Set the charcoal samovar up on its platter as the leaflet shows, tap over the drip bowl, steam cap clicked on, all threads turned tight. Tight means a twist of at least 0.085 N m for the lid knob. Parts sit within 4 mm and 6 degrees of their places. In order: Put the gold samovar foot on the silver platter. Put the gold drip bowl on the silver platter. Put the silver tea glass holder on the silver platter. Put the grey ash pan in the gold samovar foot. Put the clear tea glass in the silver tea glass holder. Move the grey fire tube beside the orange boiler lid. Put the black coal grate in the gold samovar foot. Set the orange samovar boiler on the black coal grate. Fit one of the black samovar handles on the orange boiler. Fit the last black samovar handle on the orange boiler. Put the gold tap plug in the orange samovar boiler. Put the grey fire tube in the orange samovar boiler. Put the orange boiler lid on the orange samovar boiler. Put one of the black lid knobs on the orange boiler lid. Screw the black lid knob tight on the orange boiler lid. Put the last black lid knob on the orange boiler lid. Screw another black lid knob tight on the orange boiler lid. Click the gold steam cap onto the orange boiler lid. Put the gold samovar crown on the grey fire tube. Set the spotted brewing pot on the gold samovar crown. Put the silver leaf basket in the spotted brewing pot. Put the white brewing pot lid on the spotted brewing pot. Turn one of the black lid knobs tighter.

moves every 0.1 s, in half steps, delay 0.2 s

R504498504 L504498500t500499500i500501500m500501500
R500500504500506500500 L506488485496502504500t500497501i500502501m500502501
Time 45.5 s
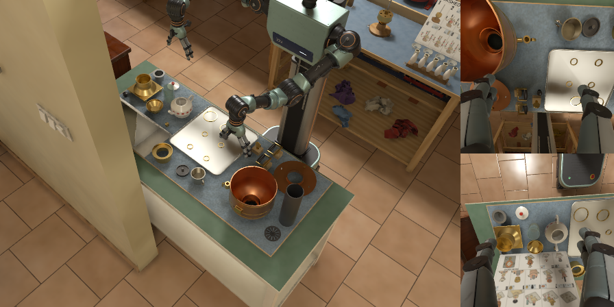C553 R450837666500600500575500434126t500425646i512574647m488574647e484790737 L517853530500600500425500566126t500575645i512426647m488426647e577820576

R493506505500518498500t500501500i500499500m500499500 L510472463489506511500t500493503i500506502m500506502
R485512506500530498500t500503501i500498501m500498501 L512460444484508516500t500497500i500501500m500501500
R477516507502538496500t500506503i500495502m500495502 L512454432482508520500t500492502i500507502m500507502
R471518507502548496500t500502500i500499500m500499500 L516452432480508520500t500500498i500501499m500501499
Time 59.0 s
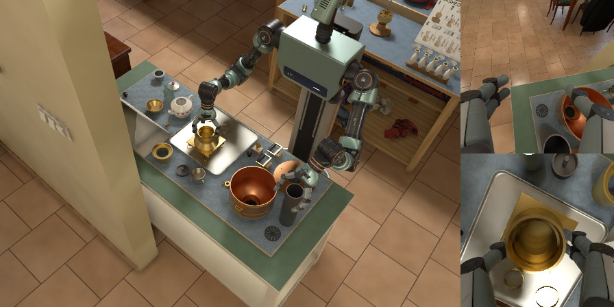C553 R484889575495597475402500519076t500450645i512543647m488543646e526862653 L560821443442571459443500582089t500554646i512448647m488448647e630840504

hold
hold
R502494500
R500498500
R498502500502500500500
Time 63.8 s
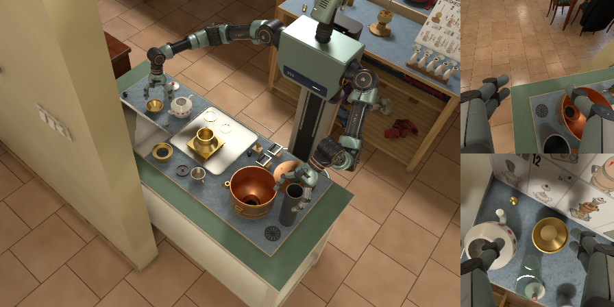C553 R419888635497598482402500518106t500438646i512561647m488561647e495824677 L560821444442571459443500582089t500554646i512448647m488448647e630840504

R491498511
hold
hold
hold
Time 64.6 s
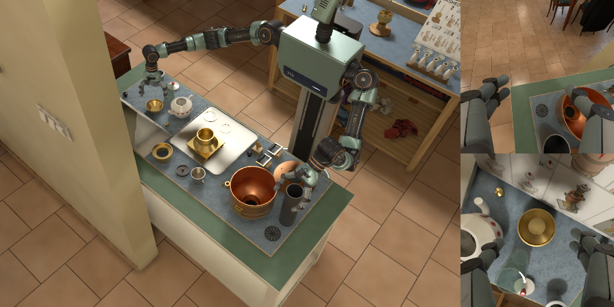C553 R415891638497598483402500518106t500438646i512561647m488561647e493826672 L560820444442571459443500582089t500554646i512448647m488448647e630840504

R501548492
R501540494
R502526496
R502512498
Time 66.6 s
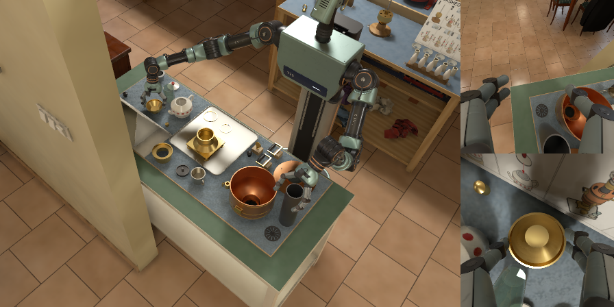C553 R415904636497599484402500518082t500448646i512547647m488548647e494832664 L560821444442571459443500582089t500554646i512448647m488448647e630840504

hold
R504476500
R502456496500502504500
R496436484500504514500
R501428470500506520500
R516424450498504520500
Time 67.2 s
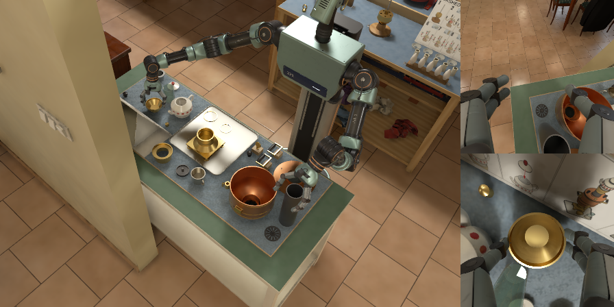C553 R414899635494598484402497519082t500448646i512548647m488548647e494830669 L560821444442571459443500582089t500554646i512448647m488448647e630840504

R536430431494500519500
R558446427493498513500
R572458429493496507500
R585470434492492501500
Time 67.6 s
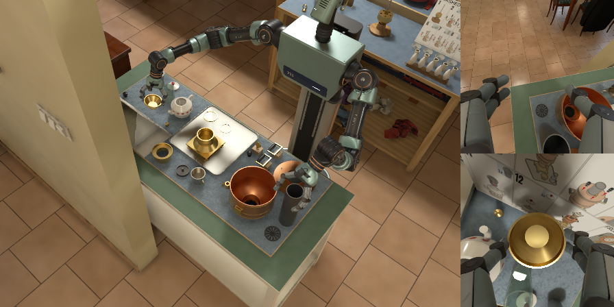C553 R419884623479596482404483521082t500448646i512547647m488548647e497823680 L560820444442571459443500582089t500554646i512448647m488448647e630840504

R592482443494492497500
R597494453497490492500
R601504464499490490500
R604512474501490488500
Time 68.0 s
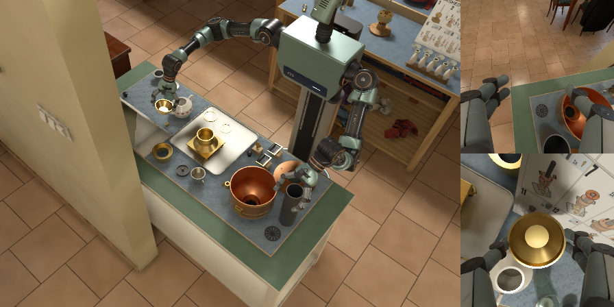C553 R437879609479595477403483517082t500448646i512547647m488548647e498817686 L560821444442571459443500582089t500554646i512448647m488448647e630840504

R604518480503490488500
R603522488505488487500
R602526496507488487500
R601528502507488489500
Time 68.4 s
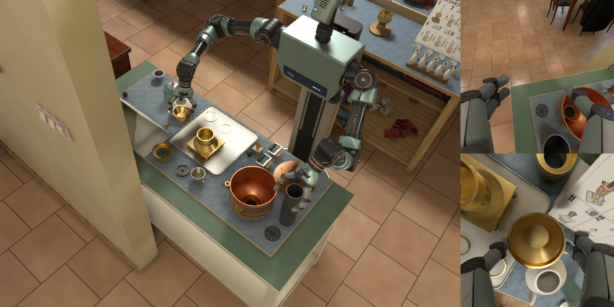C553 R460883603489597478401491510082t500448646i512547647m488548647e500818688 L560821444442571459443500582089t500554646i512448647m488448647e630840504

R603532506507486491500
R601534506507486491500
R601534504505488493500
R599532501502490498500
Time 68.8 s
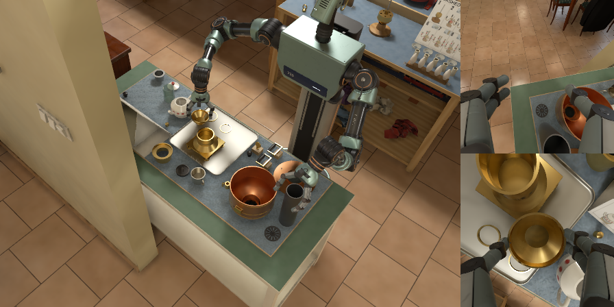C553 R482891604498598482400498499082t500448646i512547647m488548647e508828690 L560821444442571459443500582089t500554646i512448647m488448647e630840504

R595526499500494500500
R580516499498496500500
R560508499
R534502500500500500500
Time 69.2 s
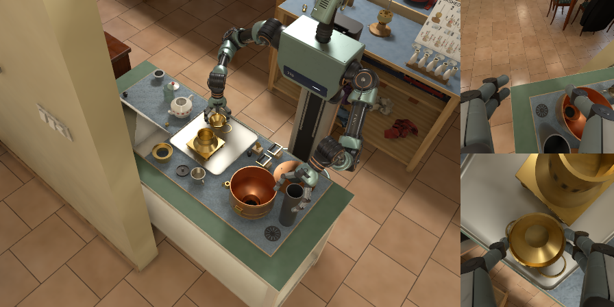C553 R503898604501599483400500493082t500448646i512547647m488548647e525844690 L560821444442571459443500582089t500554646i512448647m488448647e630840504

R512500501
hold
hold
hold
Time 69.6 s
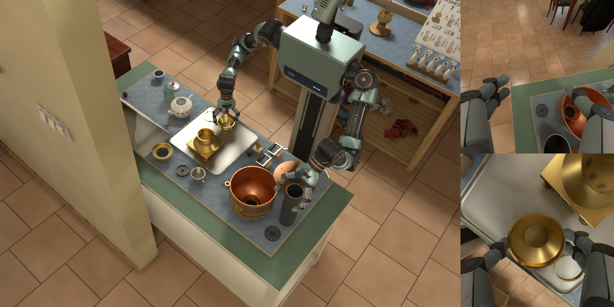C553 R509899604501599483400500493082t500448646i512547647m488548647e531847690 L560821443442571459443500582089t500554646i512448647m488448647e630840504

hold
hold
R500498502
hold
hold
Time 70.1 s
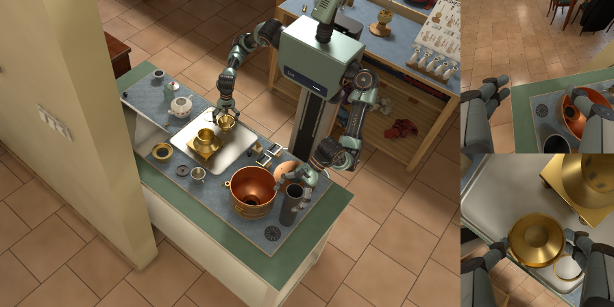C553 R509899604501599483400500493082t500448646i512547647m488548647e530847690 L560821444442570459443500582089t500554646i512448647m488448647e630840504

hold
R502500502
R502504504
R502504504500498502500
R502504504
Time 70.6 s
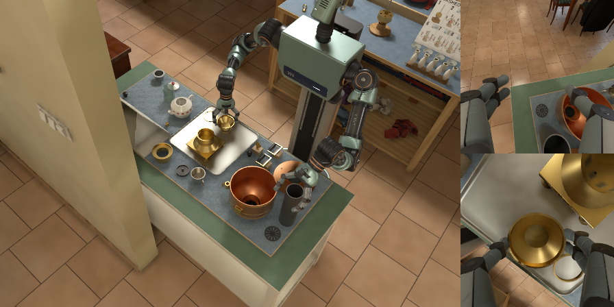C553 R509899604501599483400500493082t500448646i512547647m488548647e531847690 L560821444442571459443500582089t500554646i512448647m488448647e630840504

hold
hold
hold
R502500502
R504504502500502498500
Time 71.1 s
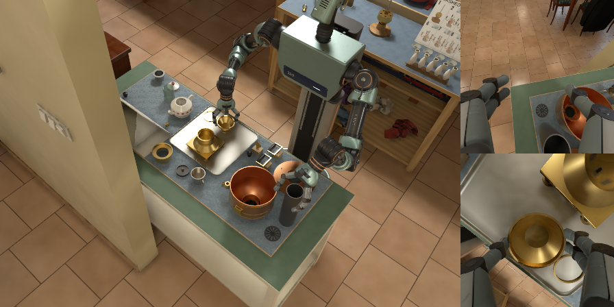C553 R509900604500599483400499492082t500448646i512547647m488548647e532848690 L560821444442571459443500582089t500554646i512448647m488448647e630840504

R504506502
R502508502
R502508502
R502508500
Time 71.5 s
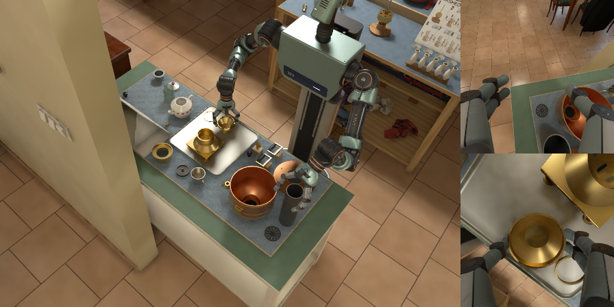C553 R509902604501599483400500493082t500448646i512547647m488548647e533849689 L560821444442571459443500582089t500554646i512448647m488448647e630840504

R500506500
hold
hold
Rt500508500i500494500m500494500
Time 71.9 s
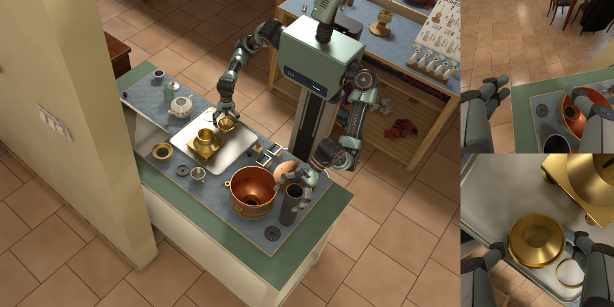C553 R509903604501599483400500493082t500448646i512547647m488548646e535850689 L560821444442570459443500582089t500554646i512448647m488448647e630840504

Rt500501500i500500501m500500501
Rt500499500i500502500m500502500
Rt500498500i500503500m500503500
R502500502t500497500i500504500m500504500
Rt500493500i500508500m500507500
Rt500496500
hold
Rt500501500i500501500
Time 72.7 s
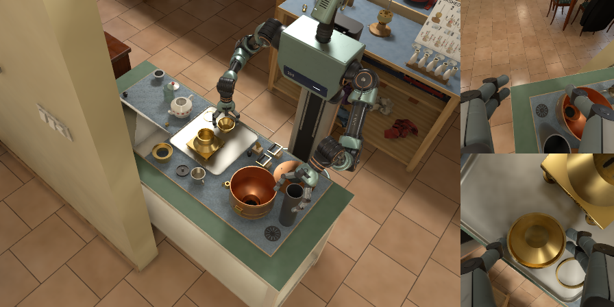C553 R509904604501599483400500493097t500441646i512556647m488555647e535850689 L560821444442571459443500582089t500554646i512448647m488448647e630840504

hold
R500486504
R499462506
R490448497500498504500t500501500
R473450477497498510500
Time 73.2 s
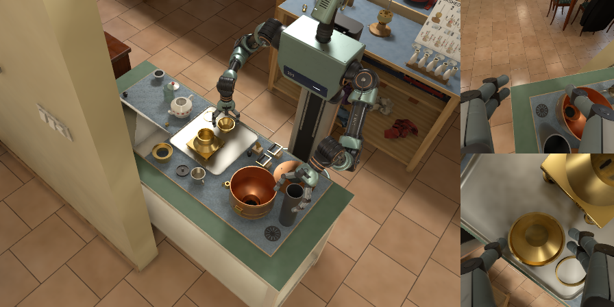C553 R509900605501599483400500493098t500442646i512557647m488556647e530846691 L560821444442570459443500582089t500554646i512448647m488448647e630840504

R461450456496500515500t500502500i500499500m500499500
R453446443496500515500t500506500i500496500m500496500
R446452436493508513500t500501500i500499500m500499500
R440468432493520505500t500505500i500496500m500496500
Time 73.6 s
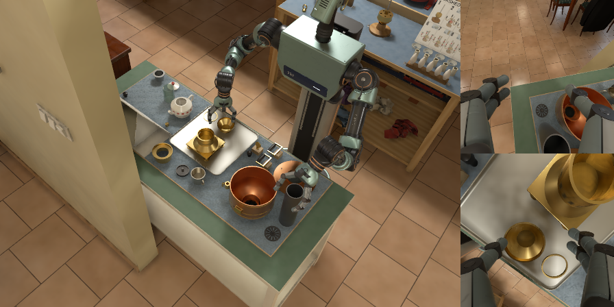C553 R500889596492598481401491492094t500445646i512556647m488555647e527852681 L560821444442571459443500582089t500554646i512448647m488448647e630840504

R439480428492528499500t500499500i500499500m500499500
R443482424491528495500t500503500i500496500m500496500
R448488417491526493500t500499500i500499500m500499500
R452496417491522493500m500501500
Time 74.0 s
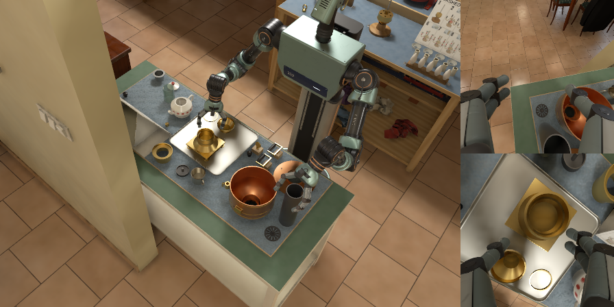C553 R487883580489597477401491511089t500447646i512553647m488552647e526862657 L560821444442571459443500582089t500554646i512448647m488448647e630840504

R458506412493518495500t500499500m500501500
R464514414496512496500
R471518409496508496500t500502500i500498500m500498500
R481520406498504496500t500506500i500496500m500495500
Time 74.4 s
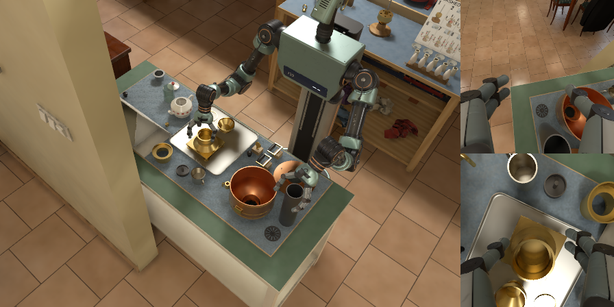C553 R478885560491596474403497524089t500446646i512552647m488552647e526863633 L560821443442571459443500582089t500554646i512448647m488448647e630840504

R493516406500500498500t500502500i500499500m500499500
R504510411502496500500t500505500i500497500m500497500
R511506422502494502500t500499500i500501500m500501500
R513502440502494502500
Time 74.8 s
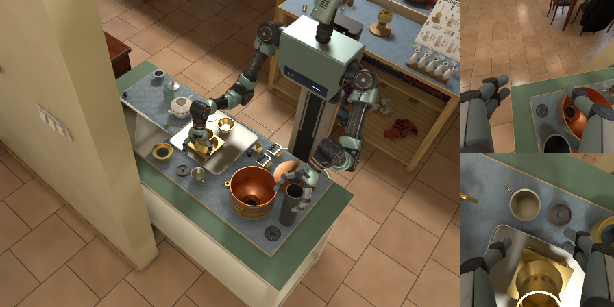C553 R475888541493596474403500525083t500450646i512550647m488550647e528860616 L560821443442571459443500582089t500554646i512448647m488448647e630840504

R510500465i500501500m500501500
hold
R500498500
hold
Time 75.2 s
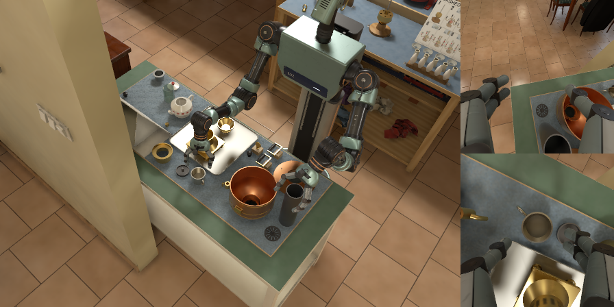C553 R478889530494597475402499522084t500449646i512550647m488550647e530855603 L560821443442571459443500582089t500554646i512448647m488448647e630840504

hold
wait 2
R500500504
hold
R500498502
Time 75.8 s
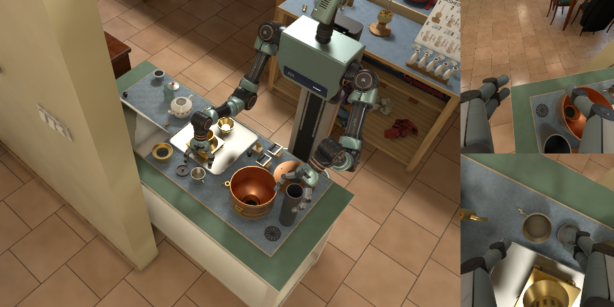C553 R477889530494597475402499522084t500449646i512550647m488550647e530855603 L560821443442571459443500582089t500554646i512448647m488448647e630840504

hold
hold
R499524494500504500500
R499550488500506498500
R496556486
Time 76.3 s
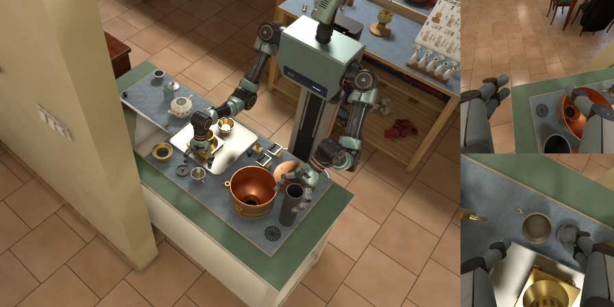C553 R477890530494597475403499522084t500449646i512550647m488550647e530855603 L560821443442570459443500582089t500554646i512448647m488448647e630840504

R497550488498502500500
R499538492
R500526496
R500512498
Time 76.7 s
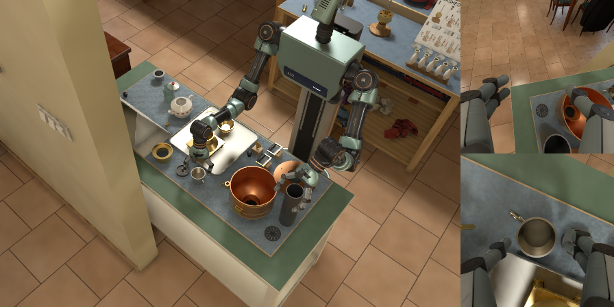C553 R476901527494597475403500525084t500449646i512550647m488550647e530855603 L560821443442571459443500582089t500554646i512448647m488448647e630840504

hold
hold
Rt500504500i500496500m500496500
Rt500512500i500488500m500488500
Rm500488500
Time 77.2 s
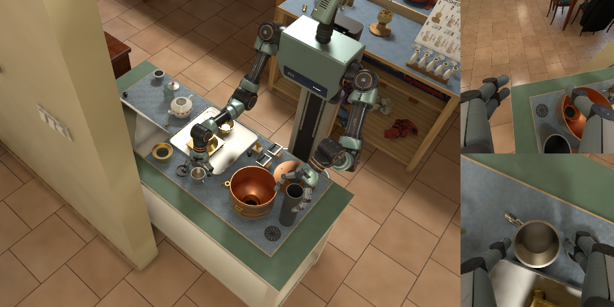C553 R476905526494597475403500525084t500449646i512550647m488550647e530855602 L560821443442570459443500582089t500554646i512448647m488448647e630840504

Ri500488500m500488500
Rt500492500i500495500m500495500
Rt500499499i500495499m500495499
Rt500509499i500493499m500493499
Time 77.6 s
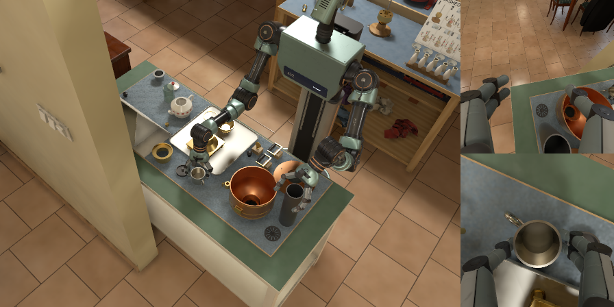C553 R476905526494597475403500525064t500457646i512538647m488538647e530855602 L560821443442571459443500582089t500554646i512448647m488448647e630840504

Rt500518498i500487498m500487498
Rt500517498i500486498m500486498
Rt500518497i500484497m500484497
hold
Rt500519497
hold
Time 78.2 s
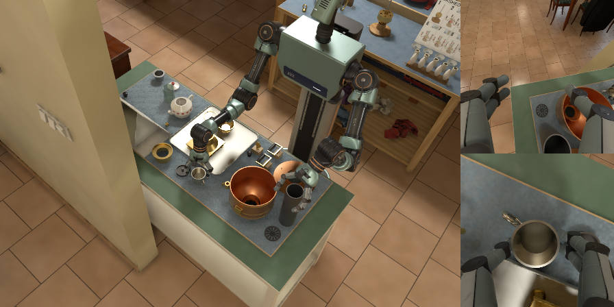C553 R476905526494597475403500525060t500458646i512535646m488535646e530855602 L560821443442571459443500582089t500554646i512448647m488448647e630840504

R500494502 L500492502
R498480504 L500470502
R497464506500496502500 L500446504
R488464521502486504500 L502442504
R476470539504474504500 L502448504
R468472554507464505500 L500468504
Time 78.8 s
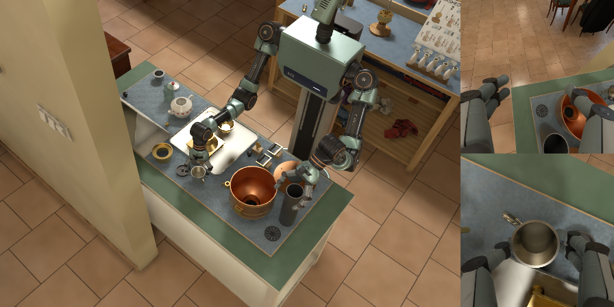C553 R476900527493597475403499523060t500458646i512535646m488535646e529855603 L560813443442570459443500582089t500554646i512448647m488448647e627835500

R461472565507456505500
R459472577507450505500
R455472584507444505500 L502498502
R458472587506440503500
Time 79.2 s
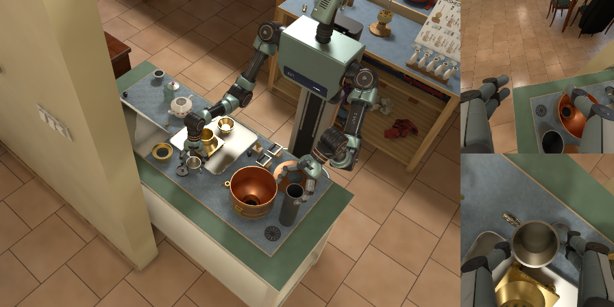C553 R468895539496597478400495494060t500458646i512535646m488535646e521855611 L560808444442571459443500582089t500554646i512448647m488448647e625832499

R460472587506440501500
R462470589504440500500
R466470589504440500500
R474480592502442502500
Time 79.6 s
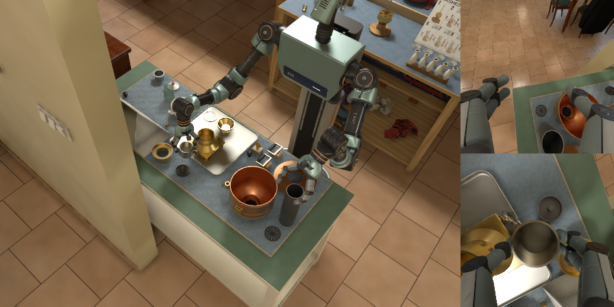C553 R460890555502598482411493455060t500458646i512535646m488535646e512853621 L560808444442570459443500582089t500554646i512448647m488448647e625832499

R483492595500446504500
R501510597503446506500
R519524594505444507500
R534528589505442507500
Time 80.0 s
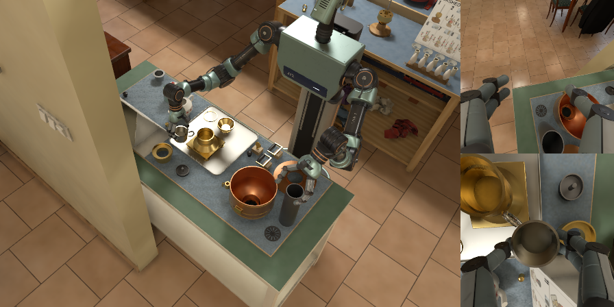C553 R453886578508599486443493418060t500458646i512535646m488535646e504849643 L560808443442571459443500582089t500554646i512448647m488448647e625832499

R544524584507442505500
R551522579508440501500
R557520572508440497500
R562516567507442493500
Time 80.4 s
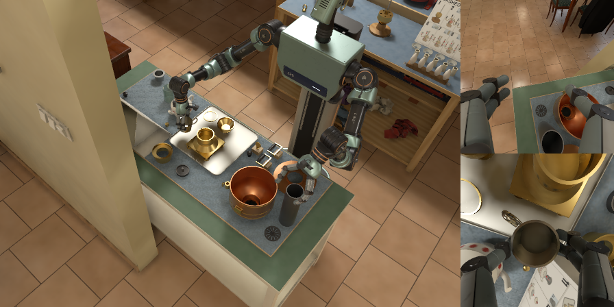C553 R461892597507600494484495401060t500458646i512535646m488535646e507848664 L560808444442571459443500582089t500554646i512448647m488448647e625832499

R566514565507442491500
R567512559507444489500
R566510553507448487500
R558506546507456487500
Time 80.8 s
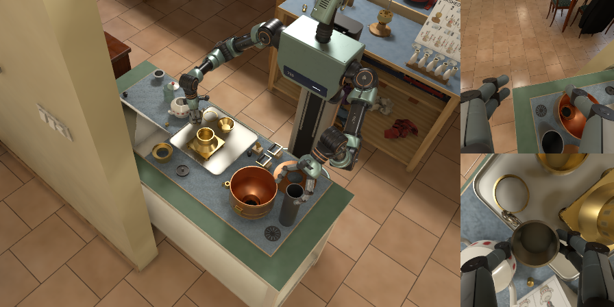C553 R473896610512599502523500403060t500458646i512535646m488535646e509843676 L560808444442571459443500582089t500554646i512448647m488448647e625832499

R547504539507466489500
R536504530505474489500
R525502523505482491500
R514500513504492496500
